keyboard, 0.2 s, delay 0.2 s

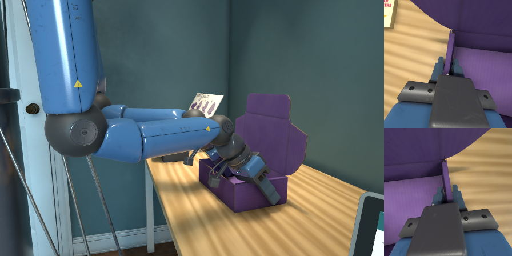R 200 282 633, 61 79 5, 34 -21 -92, 24. L 116 283 854, 49 79 35, 34 20 -92, 23. Base. Camera 309, 0 16 99, 100 0 0

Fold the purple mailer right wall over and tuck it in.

R> z15 L> x1
